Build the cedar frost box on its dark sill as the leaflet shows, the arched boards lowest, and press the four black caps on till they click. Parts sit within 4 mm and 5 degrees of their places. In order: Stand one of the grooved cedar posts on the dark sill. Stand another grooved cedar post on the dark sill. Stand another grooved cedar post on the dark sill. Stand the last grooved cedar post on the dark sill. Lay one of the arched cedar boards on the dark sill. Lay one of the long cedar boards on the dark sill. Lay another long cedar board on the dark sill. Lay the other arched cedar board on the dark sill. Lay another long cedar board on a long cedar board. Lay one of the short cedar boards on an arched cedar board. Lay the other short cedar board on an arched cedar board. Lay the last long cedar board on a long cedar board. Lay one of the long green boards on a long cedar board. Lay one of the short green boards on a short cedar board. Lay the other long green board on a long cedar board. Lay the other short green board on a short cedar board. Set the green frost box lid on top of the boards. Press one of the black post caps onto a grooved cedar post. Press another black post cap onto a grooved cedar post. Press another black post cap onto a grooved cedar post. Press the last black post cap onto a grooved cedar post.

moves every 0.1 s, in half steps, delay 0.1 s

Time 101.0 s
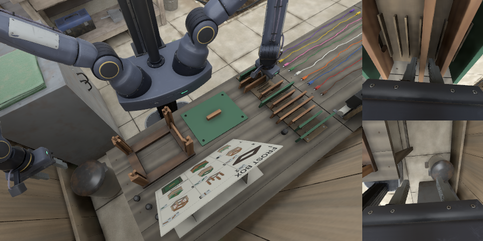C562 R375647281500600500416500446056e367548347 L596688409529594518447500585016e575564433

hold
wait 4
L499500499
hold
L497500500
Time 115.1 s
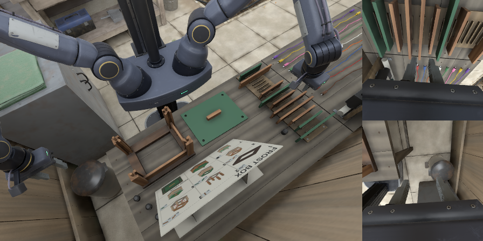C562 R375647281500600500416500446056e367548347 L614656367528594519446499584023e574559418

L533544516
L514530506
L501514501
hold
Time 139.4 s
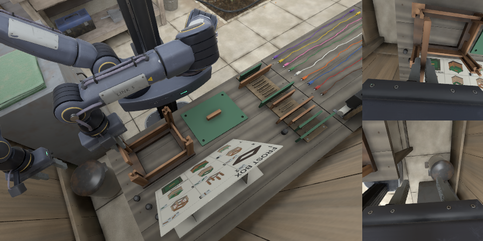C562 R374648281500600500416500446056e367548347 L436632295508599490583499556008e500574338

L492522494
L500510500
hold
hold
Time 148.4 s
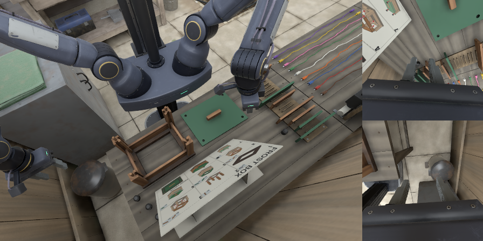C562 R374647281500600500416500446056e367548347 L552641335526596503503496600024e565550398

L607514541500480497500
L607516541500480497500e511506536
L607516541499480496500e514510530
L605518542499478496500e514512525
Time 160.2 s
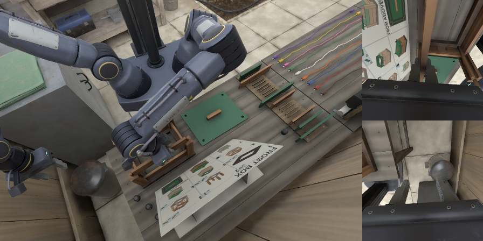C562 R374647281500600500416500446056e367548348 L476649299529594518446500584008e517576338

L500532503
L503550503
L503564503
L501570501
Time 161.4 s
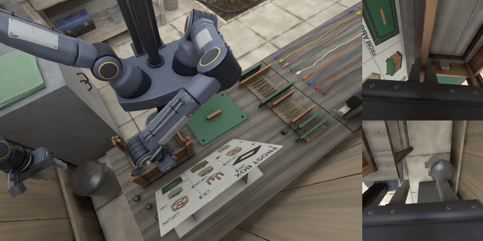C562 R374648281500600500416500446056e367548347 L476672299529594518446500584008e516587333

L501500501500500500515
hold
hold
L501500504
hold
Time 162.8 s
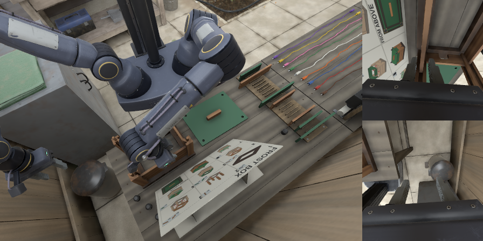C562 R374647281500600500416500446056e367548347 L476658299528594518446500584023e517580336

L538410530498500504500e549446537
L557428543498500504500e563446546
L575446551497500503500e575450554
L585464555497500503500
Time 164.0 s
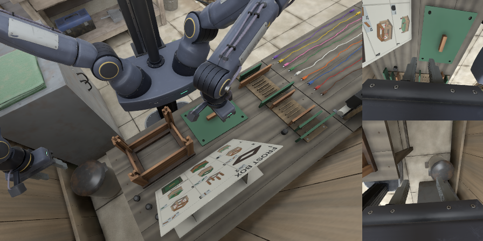C562 R374647281500600500416500446056e367548347 L524638328521597514446500584023e557555375

L596516556499500501500
L595518555500500503500
L594520553
L596524556499500501500
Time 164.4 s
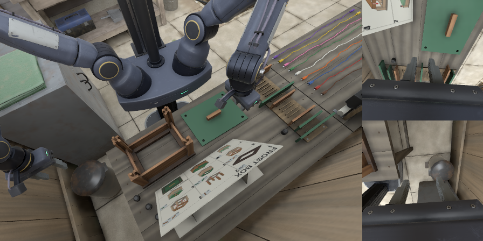C562 R374647281500600500416500446056e367548347 L544642339519597513446500584023e564551393

L595524555499500501500e508492568
L595524555499500501500e507496564
L594526553497500503500e504500555
L595528555
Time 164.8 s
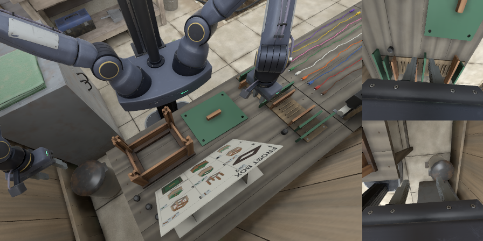C562 R375647281500600500416500446056e367548347 L564647349518598512446500584023e566549407

L595530555499500501500
L594532553499500501500
L592534552497500503500
L589534551e522524531
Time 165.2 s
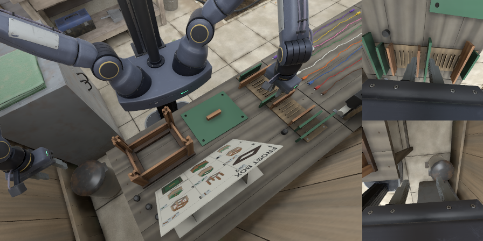C562 R375647281500600500416500446056e367548347 L584654360516598511446500584023e567550416

L589538551497500503500
L585542550498500504500
L570546542498500504500
L552544531497500503500
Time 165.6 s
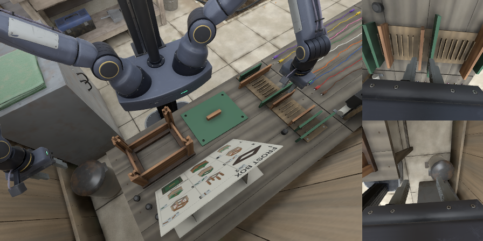C562 R375647281500600500416500446056e367548347 L602662369513599509446499584023e572556422

L533538522
L515524511
L504512504500500500500
L499504501
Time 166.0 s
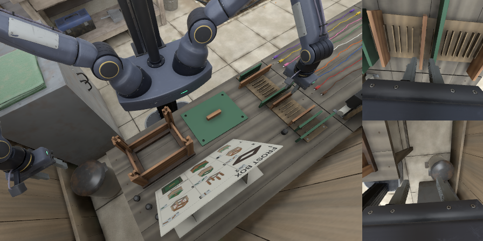C562 R375647281500600500416500446056e367548347 L609669373512599508446499584023e576562424

hold
hold
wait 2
L497498500
hold
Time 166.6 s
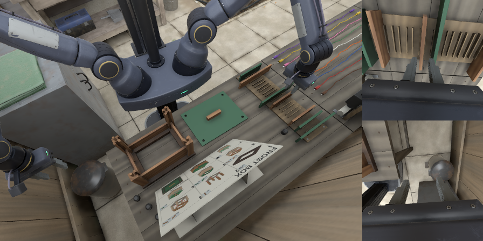C562 R375647281500600500416500446056e367548347 L608670373511599508446499584023e577562424

hold
hold
L500512500
L501528501
L504548502
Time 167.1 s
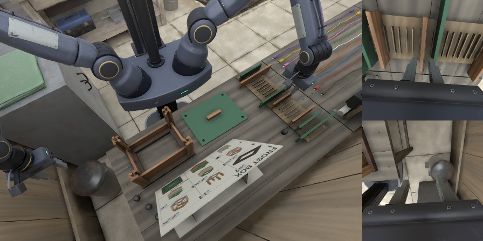C562 R375647281500600500416500446056e367548347 L608671373511599508446499584023e577563423

L504560504499498499500e526542496
L501562501
L500556503
L500540503
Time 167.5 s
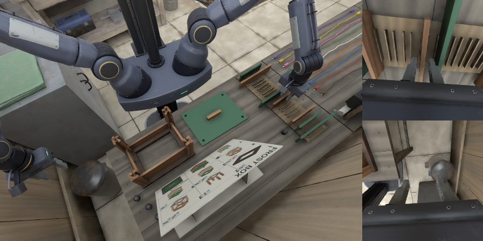C562 R375647281500600500416500446056e367548347 L609683373512599508445500584023e582570422

L499524501
L499510501
hold
hold
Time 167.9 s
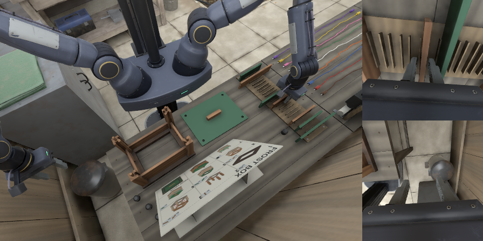C562 R375647281500600500416500446056e367548347 L609688373512599508445500584023e584574420

L499498501500500500477
hold
hold
hold
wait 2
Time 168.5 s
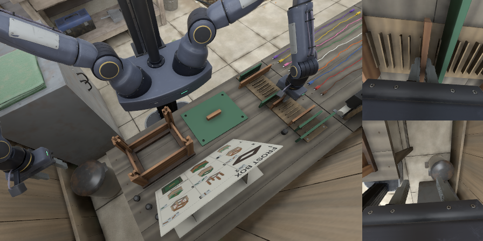C562 R375647281500600500416500446056e367548347 L609688373512599508445500584009e584574420

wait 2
L501484501
L499464501500502500500
L494440500500504500500
L486424496500508500500
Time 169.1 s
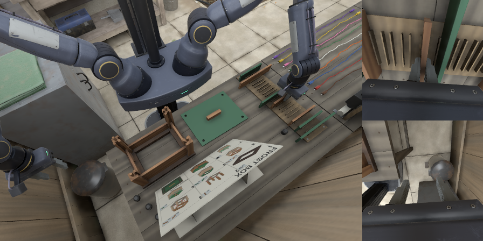C562 R375647281500600500416500446056e367548347 L609685373512599508445500584008e583572421

L474422492500516500500
L457428485500526500500e465452515
L440434478499532501500
L428438474499536501500
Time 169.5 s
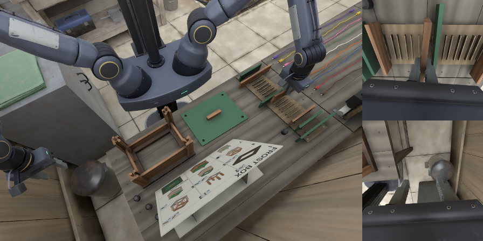C562 R375647281500600500416500446056e367548347 L604670371513599506456500590008e576561423

L418444469500536500500
L411446467500536500500
L407448465501534501500
L408450464501534501500
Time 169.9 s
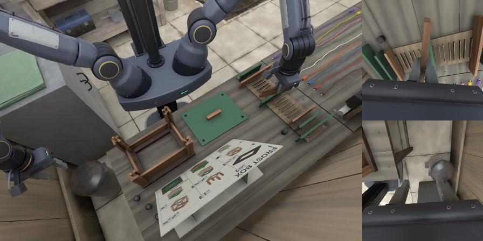C562 R375647281500600500416500446056e367548347 L587658365514599502480500598008e567551423

L404452462500534500500e471474491
L406458464499530501500
L406460464500530503500
L406462461499530501500
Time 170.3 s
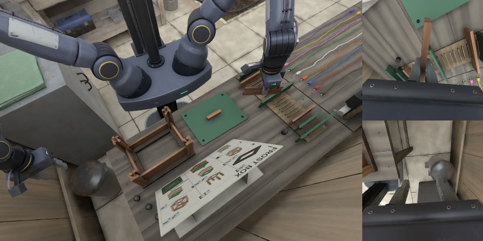C562 R375647281500600500416500446056e367548347 L567648357514599499504500600008e560545421

L403462461500530500500
L403464461500530500500
L402466459500530503500e516510458
L402470459500530503500e521516449
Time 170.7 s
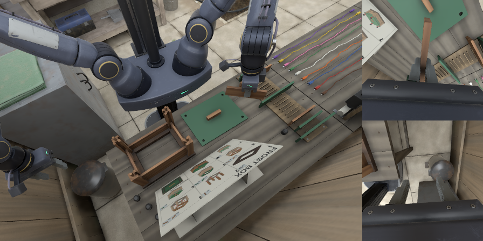C562 R374647281500600500416500446056e367548347 L548640349514599497525500597008e558543416

L400470461499530501500e518518436
L400472461500530500500
L400474461500532500500
L399478459500534500500
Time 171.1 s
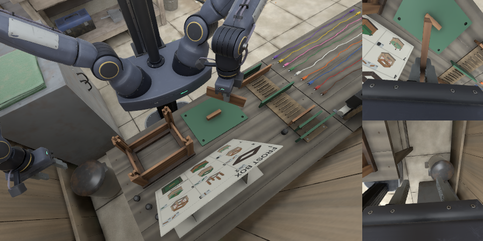C562 R375647281500600500416500446056e367548347 L527634340513599494545500589008e562546403

L401482462499534501500
L403484461500536503500
L406488464499536501500e475526407
L408496464500536500500
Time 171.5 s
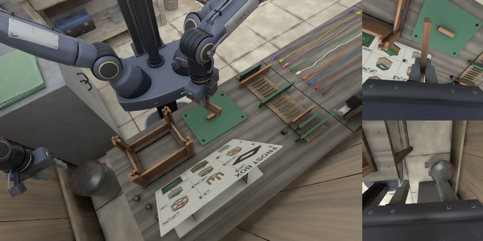C562 R374647281500600500416500446056e367548347 L506630332510599491566500575008e559550384

L414508467500534500500
L421518472499528501500
L436530480499518501500
L454538488
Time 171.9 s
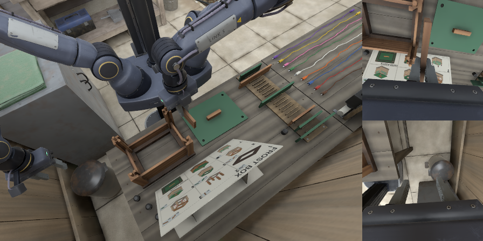C562 R374648281500600500416500446056e367548347 L487632325508599489582499557008e551556366

L478534496499502501500
L493522501
L500510503
hold
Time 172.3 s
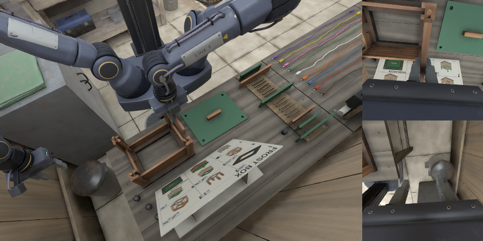C562 R374648281500600500416500446056e367548347 L481639323507599488584500554008e546559359

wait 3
L503500503
L504500504
hold
hold
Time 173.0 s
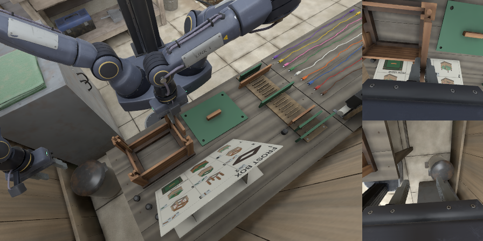C562 R374647281500600500416500446056e367548347 L481639323507599488584500554008e546559359

hold
L503500503
L506504503
L506508503
L503510503
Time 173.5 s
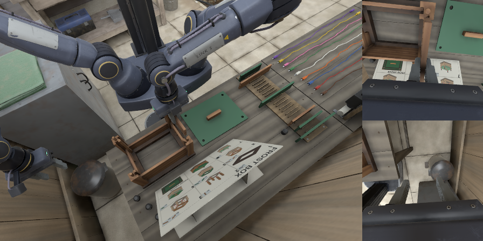C562 R374647281500600500416500446056e367548347 L482640323507599488584500554008e547559359

L500510503
L500510503
L501510504e500512492
L503510503
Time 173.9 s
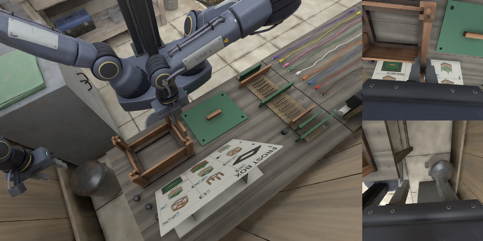C562 R374648281500600500416500446056e367548347 L482642323507599488584500554008e546560358

L503510503
L501510501
L500510503
L500510503
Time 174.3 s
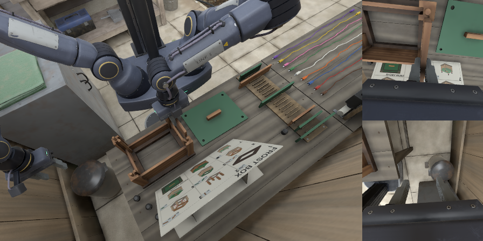C562 R374647281500600500416500446056e367548347 L482645323507599488584500554008e547562357

L500510503
L500510503
L500510503
L503510503
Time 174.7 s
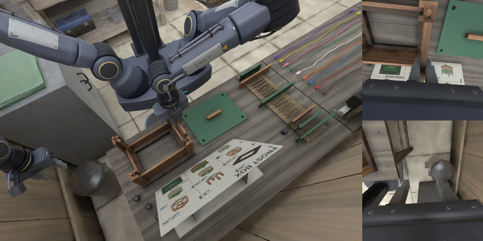C562 R374647281500600500416500446056e367548347 L481647323507599488584500554008e546562356

L503510503
L503510503
L500506503
L500502503
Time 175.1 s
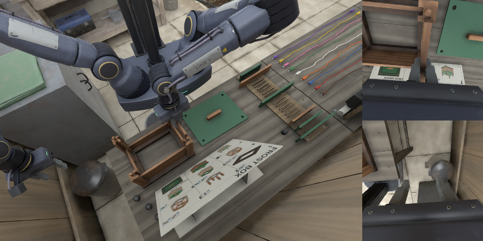C562 R374647281500600500416500446056e367548347 L482649323507599488584500554008e546563355

hold
hold
L500510503
L500524503
L500544503
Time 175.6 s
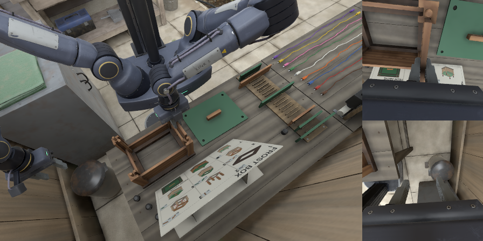C562 R374647281500600500416500446056e367548347 L481651323507599488584500554008e546564355

L503558503
L501566501e494538470
L500566503e494540470
L501556504e491534475
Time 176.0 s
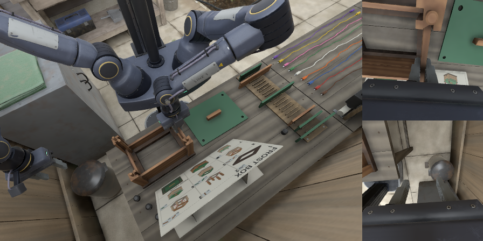C562 R374647281500600500416500446056e367548347 L482663323507599489584500554008e545569350

L501544504e495526483
L501526501
L501514501
hold
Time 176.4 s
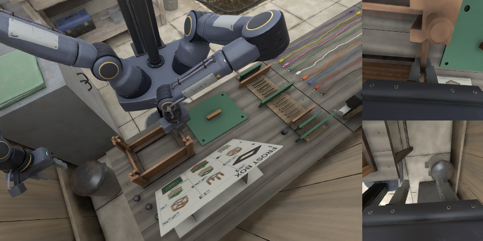C562 R374648281500600500416500446056e367548347 L482672323507599488584500554008e544575346

hold
hold
L500498503500500500515
hold
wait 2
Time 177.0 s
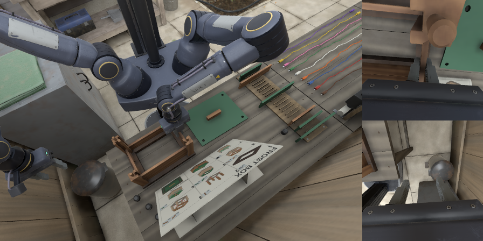C562 R374647281500600500416500446056e367548347 L481672323507599488584500554018e544575346

hold
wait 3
L503484503
L503464503
L512440505500496500500
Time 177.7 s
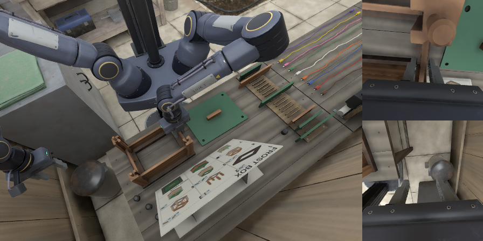C562 R374648281500600500416500446056e367548347 L482671323507599488584500554023e544575346

L526426508500490500500
L550424514500480500500
L573430521500470500500e550454573
L591444526500466500500e555460585
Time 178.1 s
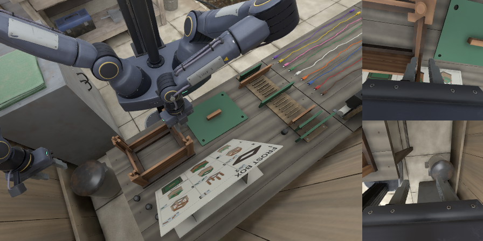C562 R374648281500600500416500446056e367548347 L487657325508599489580500560023e549565356

L599454526500464500500e552462593
L605462527501464499500e543466596
L606468525501466499500e537470595
L606476525500468500500
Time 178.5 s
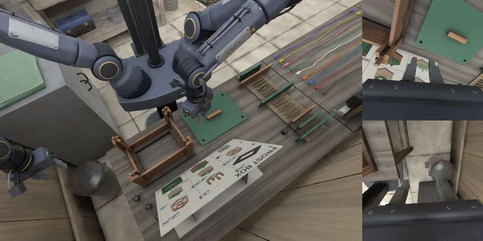C562 R374647281500600500416500446056e367548347 L507647329511599491562500578023e560557375

L609482526500468500500
L613488524501468499500
L612492523501468499500
L612496523500468500500e506490567
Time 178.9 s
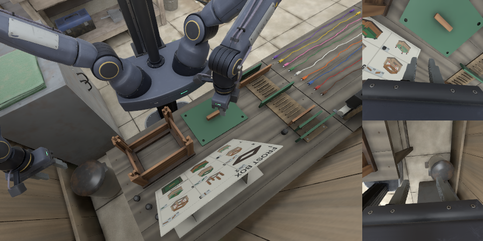C562 R374647281500600500416500446056e367548347 L530643334512599494542500591023e565552394

L613498524499468499500e507494558
L611502524499470499500
L612506523500468500500
L611512521500470500500
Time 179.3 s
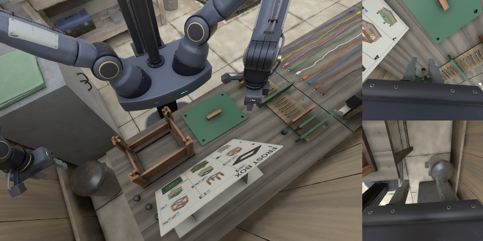C562 R374647281500600500416500446056e367548347 L553643338513599497521500598023e566550407

L611516521501470499500
L609520523500468497500
L609522523499468499500e525528510
L607526520500468500500
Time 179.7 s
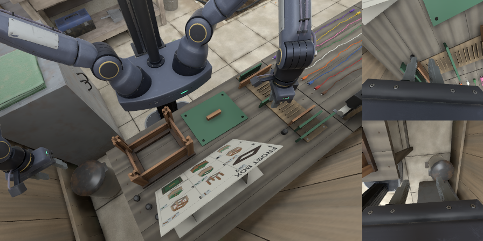C562 R375647281500600500416500446056e367548347 L576646342513599501498499600023e569552411

L605530521500468500500
L604536520500468497500
L602540521500466497500
L601546519500466500500
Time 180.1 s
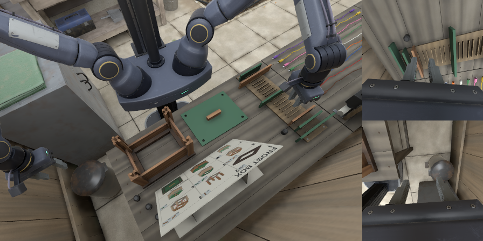C562 R375647281500600500416500446056e367548347 L599653345513599504475499597023e575559411

L595550519500466500500e537558488
L578552515499470499500e535556488
L563552513500474497500e528552486
L536540508499484499500
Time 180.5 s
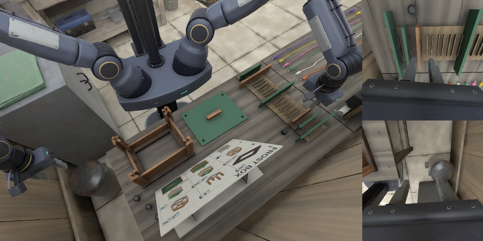C562 R375647281500600500416500446056e367548347 L618663349511599507453499588023e582570409

L517528504499492499500
L504512502
hold
L499498501500500500500
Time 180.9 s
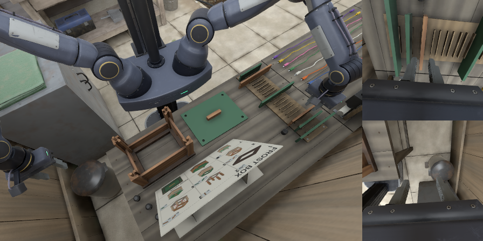C562 R375647281500600500416500446056e367548347 L624670350511599507446500584023e585576407

hold
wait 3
L497500500
hold
hold
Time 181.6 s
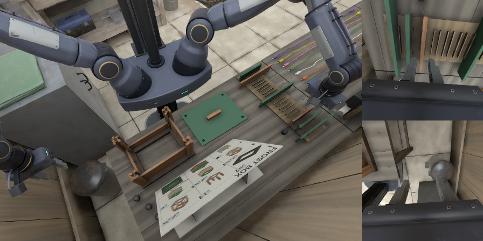C562 R375647281500600500416500446056e367548347 L624670349511599508446500584023e585576407

L499498501
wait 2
L500510503
L500526503
L503548503
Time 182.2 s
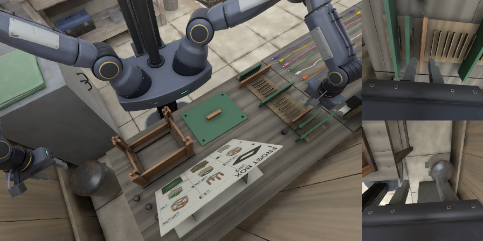C562 R375647281500600500416500446056e367548347 L623671349511599507446500584023e585576407

L503560503
L501564501
L500556503
L499538501
